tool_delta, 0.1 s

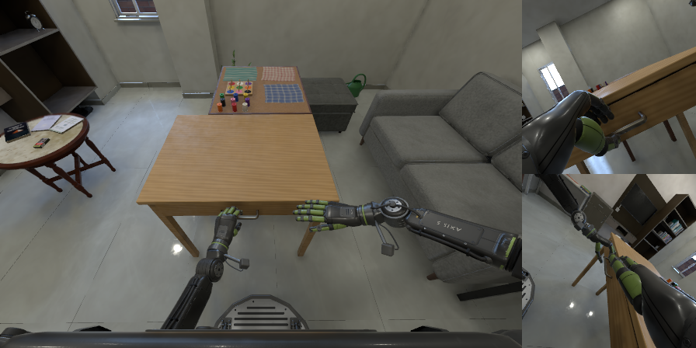R 202 613 274, -30 95 8, -93 -31 22, 29, tips 55 104 75, 27 143 97, 4 153 102, -18 145 98, -40 123 85. L -86 693 348, 27 72 64, 0 66 -75, 29, tips 15 -25 125, 21 -68 125, 4 -69 125, -12 -69 121, -28 -71 109. Base. Head 0 50. Camera 1403, 0 77 64, 100 0 0

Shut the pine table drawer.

R500500500500500500501t500500500i500500500m500499500r500499500l500500500 L501500495500500500501t500500500i500500500m500499500r500500500l500500500
